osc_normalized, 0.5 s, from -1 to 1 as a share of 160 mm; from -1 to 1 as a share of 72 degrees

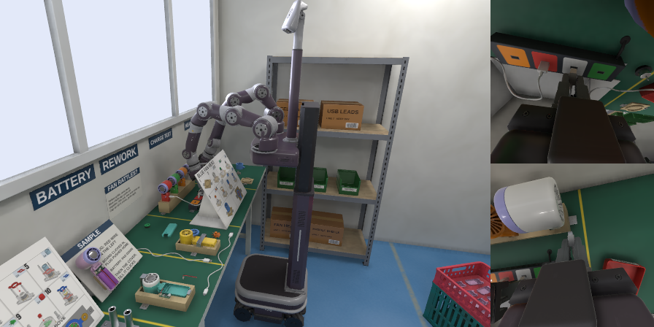R 497 -53 95, 44 0 -90, 0 -100 1, 11. L 416 106 63, -35 1 -94, -1 -100 0, 15. Base. Camera -113 1504 744, 19 -92 -33, -98 -21 2

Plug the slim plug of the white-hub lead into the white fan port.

[0.000, 0.000, 0.000, 0.000, 0.000, 0.000, 0.99, -0.004, 0.003, -0.017, 0.000, 0.000, 0.000, 1.00, 0.000, 0.000, 0.000]
